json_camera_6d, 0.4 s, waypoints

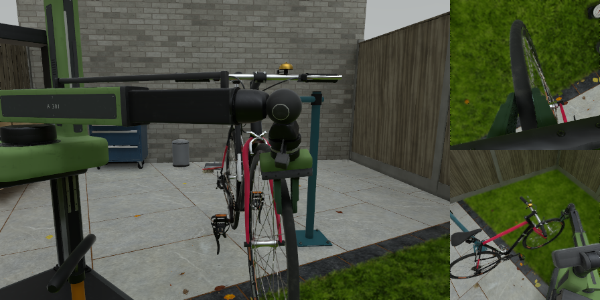R 149 139 730, 11 89 44, -99 10 6, 25. Camera 993, 0 -99 -17
{"arm": {"position": [0.149, 0.139, 0.730], "rotation": [-0.010, 0.441, -0.898, -0.994, 0.095, 0.058], "gripper": 0.025}}

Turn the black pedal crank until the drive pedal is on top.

{"arm": {"position": [0.150, 0.142, 0.729], "rotation": [-0.016, 0.434, -0.901, -0.993, 0.102, 0.067], "gripper": 0.062}}
